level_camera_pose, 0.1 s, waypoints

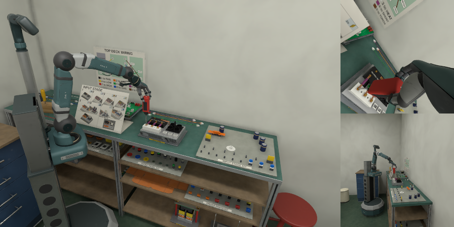R -141 587 1354, 32 93 -17, 44 2 90, 38, tips 16 17 124, 23 68 125, 6 73 125. Base. Camera 867, 2 45 89, 100 -4 0
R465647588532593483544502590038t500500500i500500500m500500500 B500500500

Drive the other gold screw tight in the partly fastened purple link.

R465648588532593482544502590024t505541486i498478493m500480492
